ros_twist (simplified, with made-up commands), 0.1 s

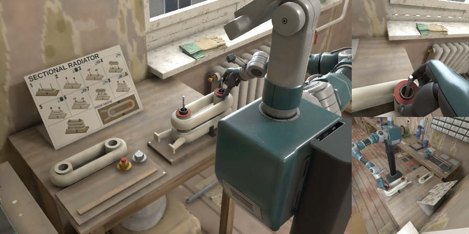R 575 -410 137, 27 38 -89, 82 -57 1, 35, tips 15 10 125, 16 77 126, 7 44 66, -10 42 59, -22 41 53. Base. Camera -291 550 941, 62 -52 -59, -65 -76 -1

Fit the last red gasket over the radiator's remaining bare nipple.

twist: {linear: {x: 0.001, y: 0.002, z: -0.012}, angular: {x: 0.00, y: 0.00, z: 0.00}}
gripper: {position: 0.021}
thumb: {thumb_x: 0.000, thumb_y: 0.000, thumb_z: 0.000}
index: {index_x: 0.000, index_y: 0.000, index_z: 0.000}
middle: {middle_x: 0.000, middle_y: 0.000, middle_z: 0.000}
ring: {ring_x: 0.000, ring_y: 0.000, ring_z: 0.000}
little: {little_x: 0.000, little_y: 0.000, little_z: 0.000}
cmd_vel: {linear: {x: 0.000, y: 0.000}, angular: {z: 0.00}}
